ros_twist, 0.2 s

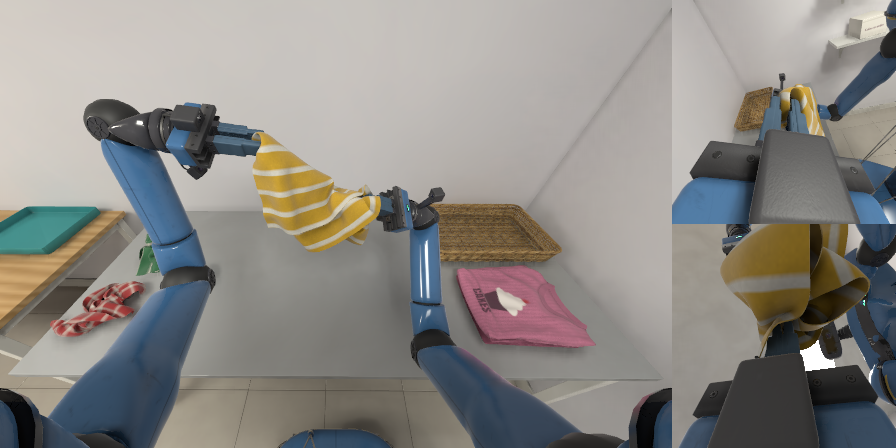R 486 -66 1326, -38 76 53, -85 -6 -53, 2. L 492 135 1447, -1 -99 -13, -90 7 -43, 13. Base. Head 0 42. Camera 114 0 1601, 74 0 -67, 0 -100 0

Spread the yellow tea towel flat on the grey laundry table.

right_twist: {linear: {x: -0.002, y: -0.042, z: 0.147}, angular: {x: -0.52, y: -0.08, z: 0.12}}
right_gripper: {position: 0.000}
left_twist: {linear: {x: 0.018, y: 0.044, z: -0.076}, angular: {x: -0.01, y: 0.00, z: 0.09}}
left_gripper: {position: 0.006}
cmd_vel: {linear: {x: 0.000, y: 0.000}, angular: {z: 0.00}}
head: {pan: 0.00, tilt: 0.00}
